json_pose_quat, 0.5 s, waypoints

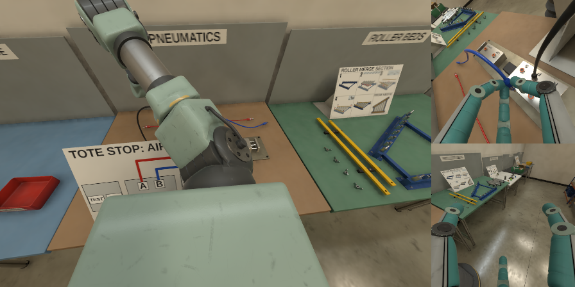R 316 -362 448, 83 43 -35, 29 -87 -40, 142, tips 0 -82 147, 71 41 147, -71 41 147. L -44 571 152, 74 -32 -60, -37 -93 3, 6, tips 0 22 145, 4 -1 146, -6 0 147. Base. Head 85 49. Camera 26 78 579, 6 65 -76, 100 -9 0
{"right": {"position": [0.316, -0.362, 0.448], "rotation": [0.256, -0.820, -0.014, -0.512], "gripper": 0.142, "thumb": [0.000, -0.082, 0.147], "index": [0.071, 0.041, 0.147], "middle": [-0.071, 0.041, 0.147]}, "left": {"position": [-0.044, 0.571, 0.152], "rotation": [0.101, 0.878, -0.163, 0.438], "gripper": 0.006, "thumb": [0.000, 0.022, 0.145], "index": [0.004, -0.001, 0.146], "middle": [-0.006, 0.000, 0.147]}, "base": [0.000, 0.000, 0.000], "head": [1.483, 0.856]}

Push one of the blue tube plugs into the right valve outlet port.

{"right": {"position": [0.316, -0.361, 0.448]}, "left": {"position": [-0.032, 0.557, 0.114], "rotation": [0.121, 0.817, -0.187, 0.531], "gripper": 0.015, "thumb": [0.000, 0.009, 0.140], "index": [-0.016, 0.009, 0.132], "middle": [0.016, 0.009, 0.131]}, "base": [0.000, 0.000, -0.001]}
